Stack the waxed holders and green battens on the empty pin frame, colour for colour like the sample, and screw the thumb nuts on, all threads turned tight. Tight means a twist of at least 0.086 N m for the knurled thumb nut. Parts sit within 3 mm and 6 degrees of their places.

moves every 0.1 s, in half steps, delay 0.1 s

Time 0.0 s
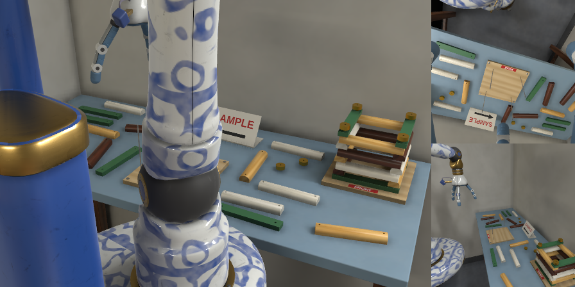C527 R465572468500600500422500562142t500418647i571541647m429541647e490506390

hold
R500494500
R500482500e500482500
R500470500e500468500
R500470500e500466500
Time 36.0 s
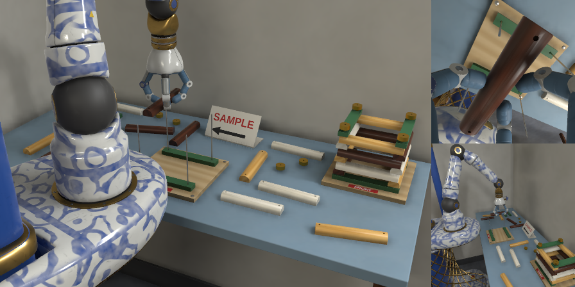C527 R467620538500600500590500456032t500472633i519512632m481512632e433505486

R472520491
R489520494499500502500i500495499m499495499
R501518498
R500514500
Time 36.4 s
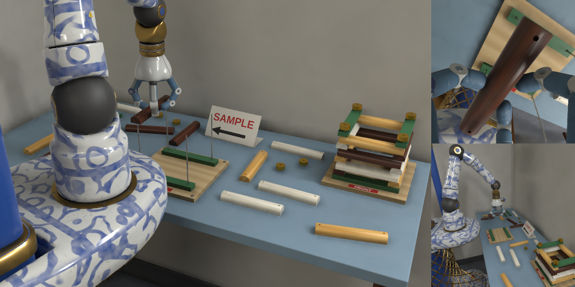C527 R462624537499600499589500455032t500472633i519512632m481512632e432505487

hold
R500502500
hold
hold
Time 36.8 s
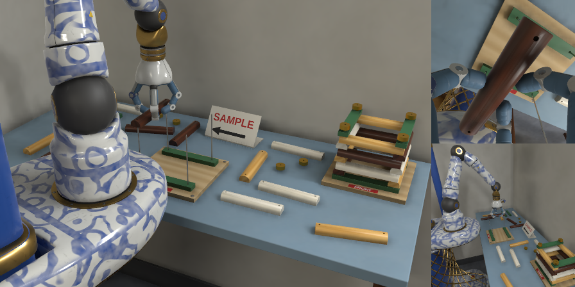C527 R462626537499600499589500455032t500472633i519512632m481512632e432506488

R500518500
R500540500
R500562500
R500574500
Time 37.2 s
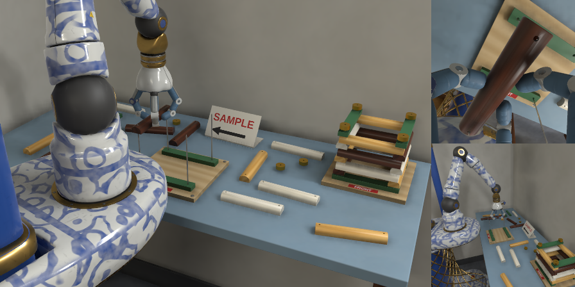C527 R462634537499600499589500455033t500472633i519512632m481512632e432509495

R500578500
R500576500
R501572498
R501566498
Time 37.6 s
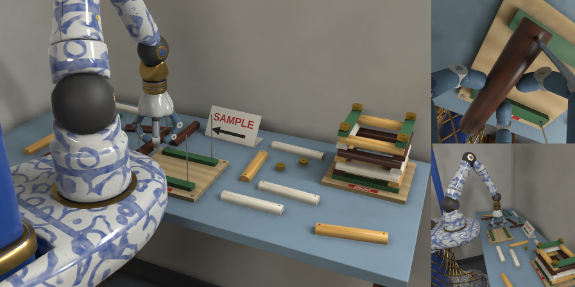C527 R462651537499600499589500455033t500472633i519512632m481512632e434517508

R500548500
R500528500t500505497i500497499m500497499
R500512500t500502499i500499500m500499500
Rt500499500i501500500m499500500
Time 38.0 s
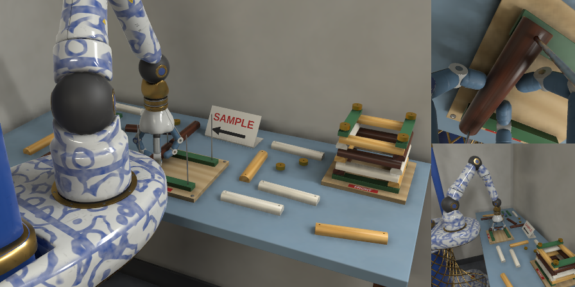C527 R462658537499600499589500455033t500472633i519512632m481512632e438522513

Rt500499500i501501500m499501500
Rt500498500i502501500m498501500
Rt500498500i503501500m497501500
Rt500495501i507503500m493503500
Rt500497501
